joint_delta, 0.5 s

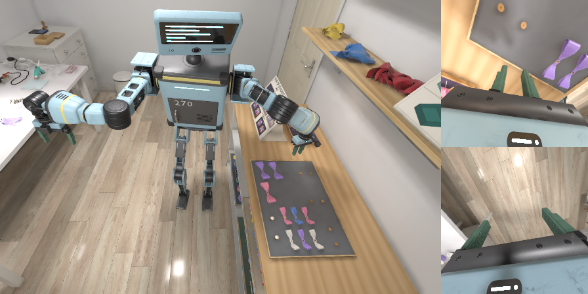R joints 108 -2 85 98 91 95 84, 376 -580 227, 0 0 -100, 0 100 0, 110. L joints 124 21 115 115 -90 -57 72, 189 605 104, 0 0 -100, 41 -91 0, 30. Torso joints 460. Base. Camera 1105 131 969, -72 3 -69, -4 100 8

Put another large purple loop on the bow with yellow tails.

R502499499502499501499500 L515326589602569543498500 B500500500
